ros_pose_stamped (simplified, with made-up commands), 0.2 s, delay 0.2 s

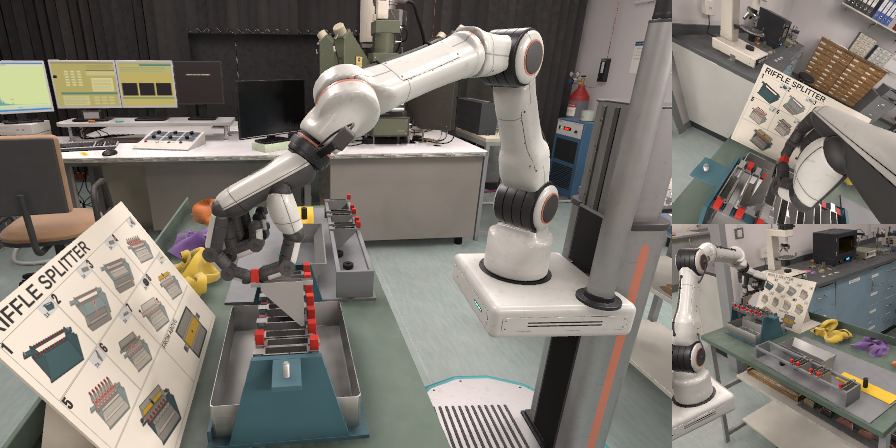R 649 410 212, 1 20 -98, 100 4 2, 0, tips 25 50 154, 26 78 156, 9 64 89, -14 61 80, -31 59 72. Base. Camera 555 970 509, -4 -94 -35, -100 4 1
pose: {position: {x: 0.6489, y: 0.4102, z: 0.2125}, orientation: {x: -0.687, y: -0.720, z: -0.075, w: 0.066}}
gripper: {position: 0.0000}
thumb: {thumb_x: 0.0247, thumb_y: 0.0504, thumb_z: 0.1540}
index: {index_x: 0.0260, index_y: 0.0783, index_z: 0.1565}
middle: {middle_x: 0.0094, middle_y: 0.0641, middle_z: 0.0889}
ring: {ring_x: -0.0143, ring_y: 0.0613, ring_z: 0.0795}
little: {little_x: -0.0311, little_y: 0.0594, little_z: 0.0723}
base: {forward: 0.0000, left: 0.0000, turn_left: 0.000}

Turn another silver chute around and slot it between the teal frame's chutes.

pose: {position: {x: 0.6497, y: 0.4036, z: 0.2051}, orientation: {x: -0.690, y: -0.718, z: -0.071, w: 0.060}}
thumb: {thumb_x: 0.0256, thumb_y: 0.0577, thumb_z: 0.1503}
index: {index_x: 0.0281, index_y: 0.0708, index_z: 0.1530}
middle: {middle_x: 0.0094, middle_y: 0.0642, middle_z: 0.0888}
ring: {ring_x: -0.0145, ring_y: 0.0618, ring_z: 0.0792}
little: {little_x: -0.0305, little_y: 0.0594, little_z: 0.0724}
base: {forward: -0.0001, left: 0.0002, turn_left: 0.000}
